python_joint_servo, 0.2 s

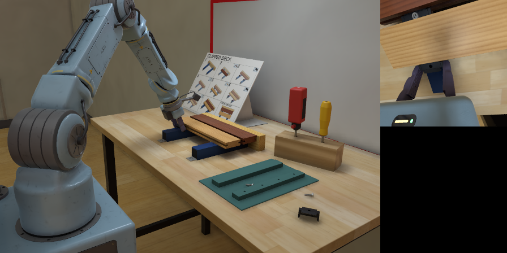R joints -45 49 -11 92 -21 26 -134, 576 347 46, 38 0 -93, -2 -100 0, 43. Torso joints 517. Base. Camera -52 -665 431, 52 80 -31, 84 -55 0
arm.servo_j([-0.790, 0.853, -0.196, 1.612, -0.370, 0.460, -2.338])
arm.gripper.move(0.043)
torso.move(0.517)
base.move(0.000, 0.000, 0.000)

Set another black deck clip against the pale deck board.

arm.servo_j([-0.781, 0.861, -0.191, 1.598, -0.371, 0.464, -2.344])
arm.gripper.move(0.033)
